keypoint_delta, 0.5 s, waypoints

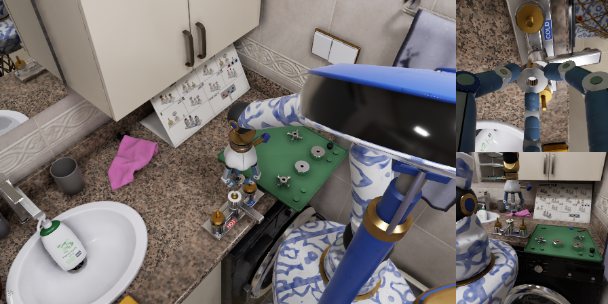R 43 925 665, 0 100 1, 16 1 -99, 29, tips 0 -23 146, 20 12 146, -19 11 147. Base. Camera 1071, 1 77 64, 100 -1 0

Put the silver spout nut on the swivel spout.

R489499479493500482504499515t500513494i485491492m517490492 B500500500
